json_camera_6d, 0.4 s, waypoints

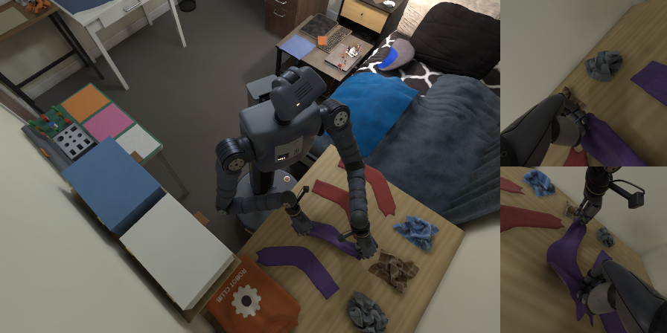R 249 283 1254, 4 45 89, 68 64 -35, 0, tips 16 44 122, 20 60 126, 4 58 125, -13 53 122, -28 55 109. L 490 386 1196, 4 45 89, -54 -74 40, 0, tips 16 -46 122, 20 -59 126, 4 -53 124, -12 -51 122, -27 -54 110. Base. Camera 1310, -3 -44 -90
{"right": {"position": [0.249, 0.283, 1.254], "rotation": [0.730, -0.624, 0.281, 0.683, 0.640, -0.352], "gripper": 0.000, "thumb": [0.016, 0.044, 0.122], "index": [0.020, 0.060, 0.126], "middle": [0.004, 0.058, 0.125], "ring": [-0.013, 0.053, 0.122], "little": [-0.028, 0.055, 0.109]}, "left": {"position": [0.490, 0.386, 1.196], "rotation": [-0.841, 0.497, -0.215, -0.540, -0.741, 0.399], "gripper": 0.000, "thumb": [0.016, -0.046, 0.122], "index": [0.020, -0.059, 0.126], "middle": [0.004, -0.053, 0.124], "ring": [-0.012, -0.051, 0.122], "little": [-0.027, -0.054, 0.110]}, "base": [0.000, 0.000, 0.000]}

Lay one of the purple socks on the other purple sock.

{"right": {"position": [0.233, 0.289, 1.224], "rotation": [0.730, -0.623, 0.282, 0.683, 0.641, -0.351], "gripper": 0.000, "thumb": [0.019, 0.069, 0.109], "index": [0.020, 0.042, 0.118], "middle": [0.005, 0.050, 0.121], "ring": [-0.013, 0.053, 0.122], "little": [-0.028, 0.055, 0.109]}, "left": {"position": [0.469, 0.385, 1.171], "rotation": [-0.841, 0.497, -0.214, -0.540, -0.742, 0.397], "gripper": 0.000, "thumb": [0.019, -0.071, 0.109], "index": [0.020, -0.040, 0.118], "middle": [0.005, -0.047, 0.121], "ring": [-0.012, -0.051, 0.122], "little": [-0.028, -0.052, 0.110]}, "base": [0.000, 0.000, 0.000]}
